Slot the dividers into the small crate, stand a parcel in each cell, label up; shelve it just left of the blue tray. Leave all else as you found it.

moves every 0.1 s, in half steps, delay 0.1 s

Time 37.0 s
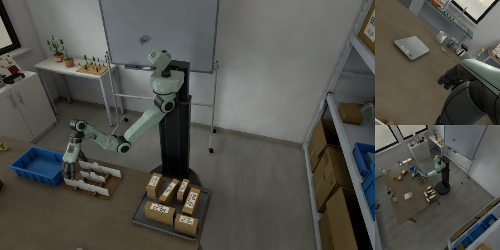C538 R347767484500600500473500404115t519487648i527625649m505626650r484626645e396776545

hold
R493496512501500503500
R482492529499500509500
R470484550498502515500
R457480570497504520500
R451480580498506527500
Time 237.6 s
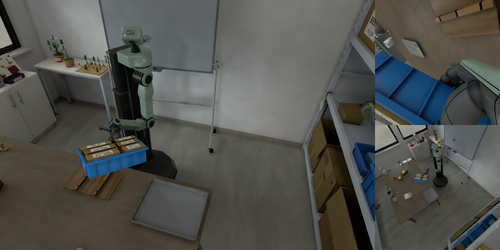C538 R388761521527451417505587450098t518501649i527618649m504618650r483617645e424801644

B506500505
R503490499 B510500509
B516501513
B521501516
B526501518
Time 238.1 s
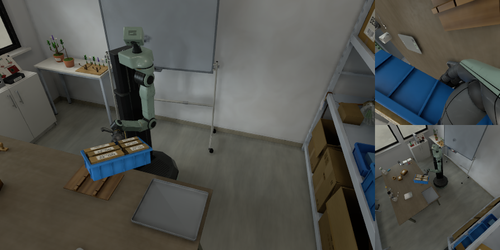C538 R397761517530451418507587451098t518501649i527618649m504618650r484617645e428801642

Rt500532499 B530501521
R503492499491500495500 B534501525
R505492499 B539501529
B543501533
B546502536
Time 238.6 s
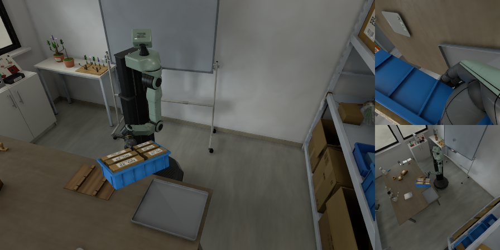C538 R425761504537451422513587452098t519501649i527618649m505618650r484617645e443801632

B550502539
B553502539
B556502542
B558503545
B560503547
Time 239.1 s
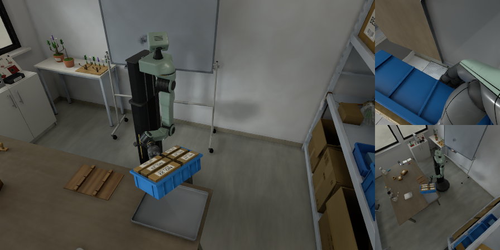C538 R472761490549451428520587454098t519501649i527618649m505618650r484617645e468801620

B562503547
B564503548
R503490502t501532499i500469501 B565503549
B566503550
B565503551
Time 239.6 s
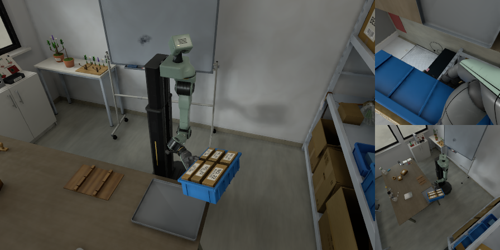C538 R537761483563451440529587459098t519501649i527618649m505618650r484617645e509801609

B565503551
B565503550
B564503549
B562503548
B561503547
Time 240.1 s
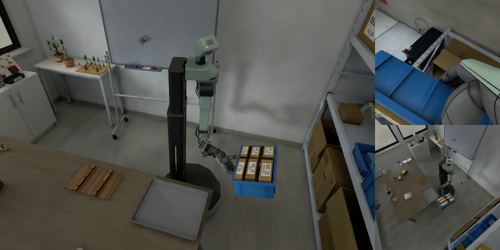C538 R591761488573451452536587465098t519501649i527618649m505618650r484617645e538801607

B559503546
B557503543
B554503541
B551503538
B547502535
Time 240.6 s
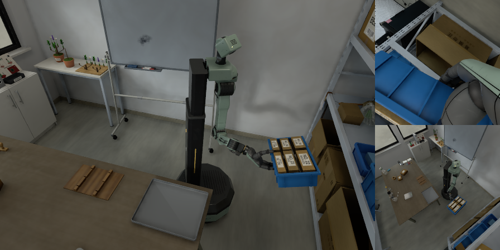C538 R643761502580451466541587472098t519501649i527618649m505618650r484617645e570801610

B544502531
B540502529
B536501525
B532501521
R497490501 B527501519
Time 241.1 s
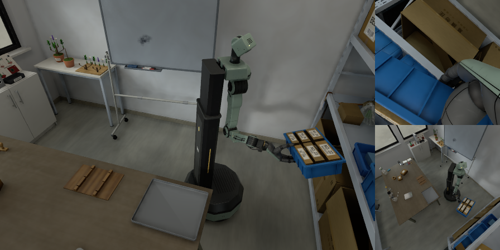C538 R677761518584451476544587477098t519501649i527618649m505618650r484617645e593801616

R496490500 B522501515
B518501510
B513501507
B508500504
B503500503
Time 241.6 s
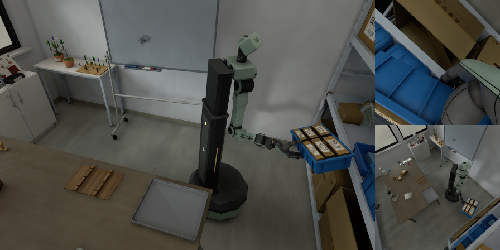C538 R692761525585451480546587479098t519501649i527618649m505618650r484617645e605801620

B502500508
B505501519
R504492505 B510501530
B514501538
B517501544
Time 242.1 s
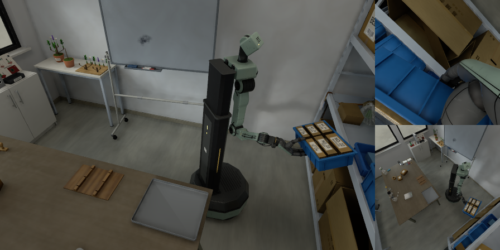C538 R701761534586450485547587483098t520501649i527618649m505618650r484616646e607801622

B520501550
B521501555
B522501557
R502492504 B522501557
B521501556
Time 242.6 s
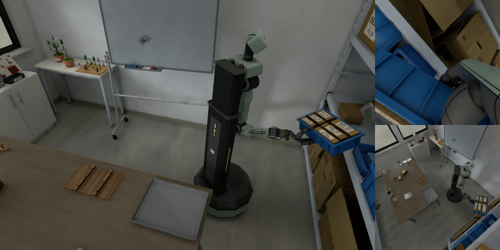C538 R726761564587451504550587493098t520501649i527618649m505618650r484617646e616801630

B519501552
B516501545
B513501536
R497490498499500490500 B509501527
B505501517
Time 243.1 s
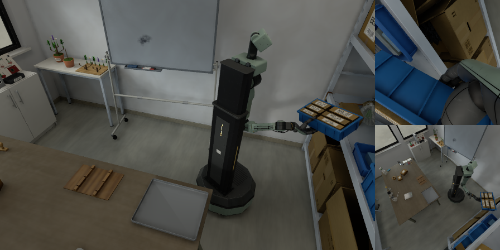C538 R742761594585451520550587501098t520501649i527618649m504618650r484617645e622801640

R498490496
hold
hold
hold
R500490504502500492500
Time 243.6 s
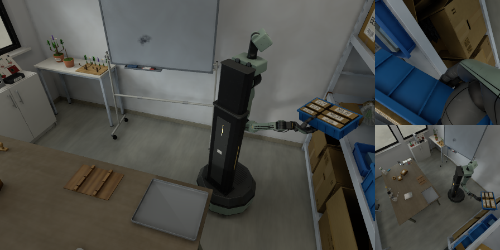C538 R742761594584450521550586502098t520501649i527618649m505618650r484617646e622801640

R500490504
R501490503503500490500
hold
R499492502
hold
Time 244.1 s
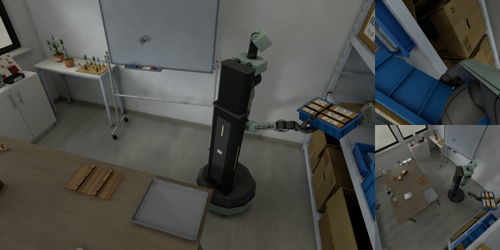C538 R743761595584450520550586502098t520501649i527618649m505618650r484617645e622801640

R499494502 B500500500
R500504500e505514496
R500522500e505530496
R501534503e501542498
R501542503e499542502
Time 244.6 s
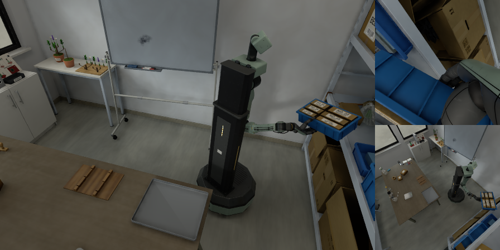C538 R743766595584451521550587502098t520501649i527618649m505618650r484617645e622805640

R499546502t499533499i500468502m501482500e498542503
R499540502e499542502
R499534502e501542498
R501526503e505542496
R499514502e506534494
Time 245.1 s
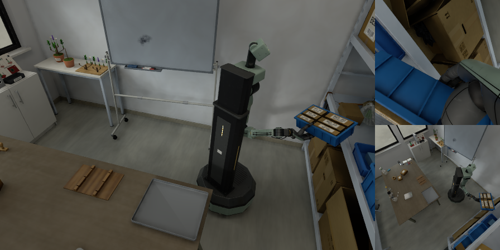C538 R743779595584451521550587502098t520501649i527618650m505618650r484617645e622817641

Re501514498
R499490502
hold
hold
R501492503
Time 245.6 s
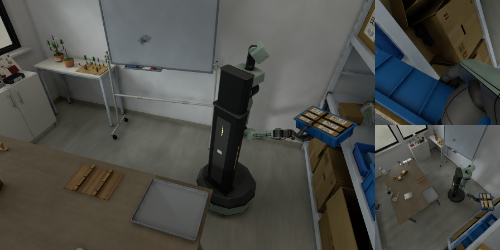C538 R743781595584450520550586502098t520501649i527618650m505618650r484617645e622821640

R503484507
R507472516
R512460523502502492500
R516452528
R516452528501502491500
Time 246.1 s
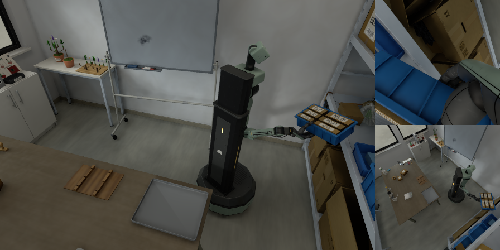C538 R745776598585451519550587502098t520501649i527618650m505618650r484617645e623821640

R512460523
R507472516
R502482508503500490500
hold
hold
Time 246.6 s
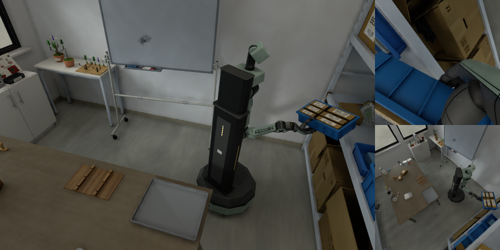C538 R747770603585451518550587501098t520501649i527618650m505618650r484617645e625821638

hold
R500492500501500491500
R505494503
R518502509501498491500
R532508513502496492500
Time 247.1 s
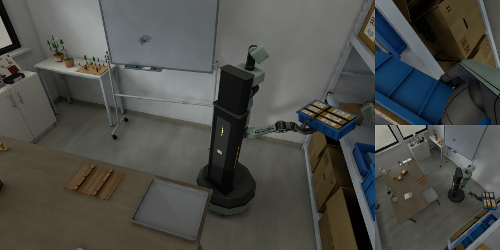C538 R748771603585451519550587501098t520501649i527618650m505618650r484617645e625821638

R544514515502494492500
R553514516501492491500
R558514517500490493500
R559510519500490493500
R558510524502490492500
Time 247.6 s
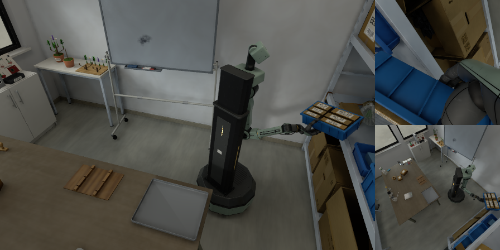C538 R762777607584451525550587503098t520501649i527618650m505618650r484617645e632821635

R555510529502490492500
R555512533502490492500
R551512531501492494500
R550508521501492494500
R550506510501492494500
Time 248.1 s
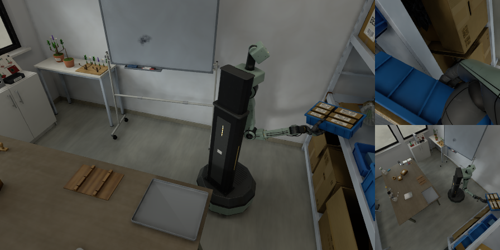C538 R778783615581452534549587507098t519501649i527618650m505618650r484617645e644819631

R548504499502494492500
R546504490502496492500
R545500488503496495500
R544498482503496495500
R543498479501496494500
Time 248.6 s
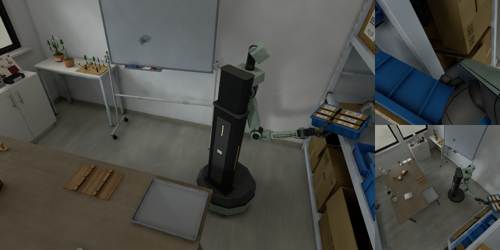C538 R790786614580453538547588509098t519501649i527618650m505618650r484617645e653816627

R541500478501496494500
R543500479
R543498479504498493500t501533499r499491501
R540498480504496493500
R535498481503496495500
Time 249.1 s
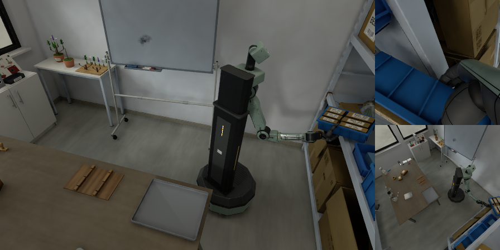C538 R803789608579454541547588510098t520501649i527618650m505618650r484617645e665810621

R528496484
R518492490
R507490497
hold
hold
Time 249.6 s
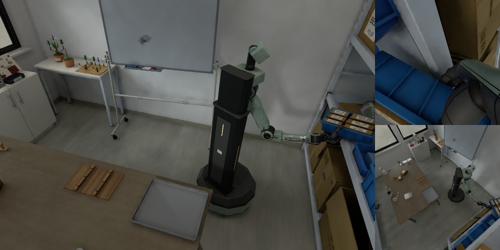C538 R809790604579455542546589510098t520501649i527618650m505618650r483617645e671806617

R494498506500500496500
R493504507498502499500
R496506507498502499500
R499502506499502497500
R501504505499502497500
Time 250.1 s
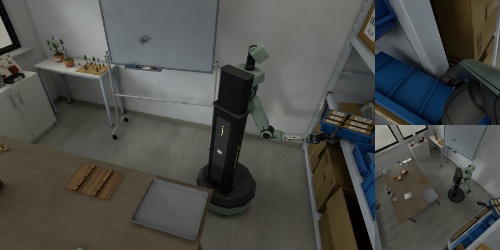C538 R808793605581460543542591505098t520501649i527617650m505618650r483616645e670806618

R501506505499502497500
R504500505503500499500
R503492502504500500500
R506492501505500503500
R506492501507500507500t500534499m500483500r501491501
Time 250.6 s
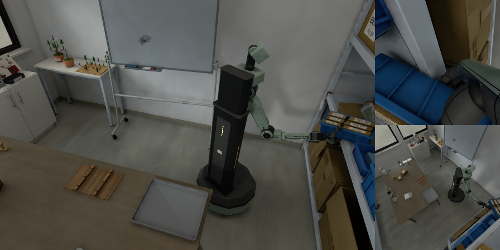C538 R809795606584467543536593503098t520500649i527617650m505617650r483616645e671806618

R506492501509500508500
R506492501507500507500
R504492500506500506500
R504494500507500504500
hold
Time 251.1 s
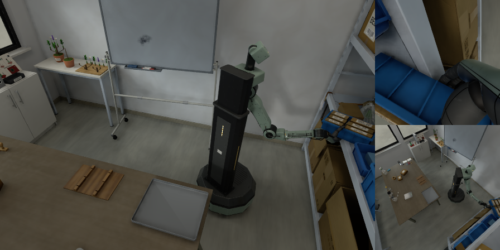C538 R810794605587476542524597507098t520500649i527617650m504617650r484616645e675803617

hold
R499498502503500495500
hold
hold
R499502502501500503500t498530500i500477501m501489499r500494501
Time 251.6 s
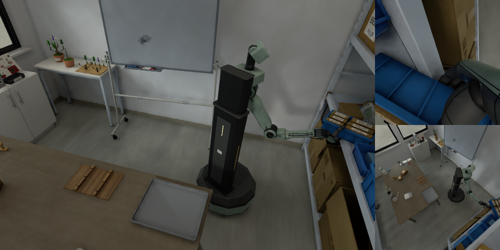C538 R811794605588477542522597507098t520499649i527616650m504616650r484615646e676802617

Rt499525501i500482500
Rt499501502i500506496m500501497r500502499
Rt500477493i500532484m500523489r500518493
R497502501t505464482i500539478m500538481r500531485
Rt499467480i500526483m501529485r501531483
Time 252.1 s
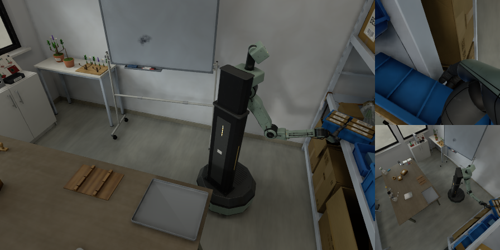C538 R810794605588478542521598507115t521484646i527637640m505630642r483627641e677802616

Rt496481485i500510491
Rt497494493i500503497m500506495r500508494
Rt500498497i500502498m500505496r500507494
Rt500498498
Rr500503497
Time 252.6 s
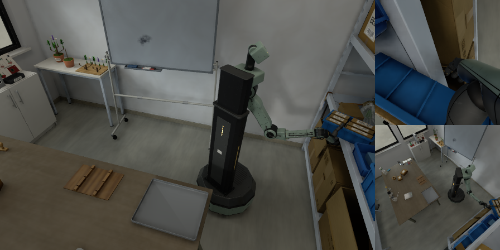C538 R810794605588478542521597507115t520457627i527655626m505655627r484655624e677802616

R495500497
R478504489
R459510482
R450512479
R447510487497502498500t500503502i500498503m500497503r500498503
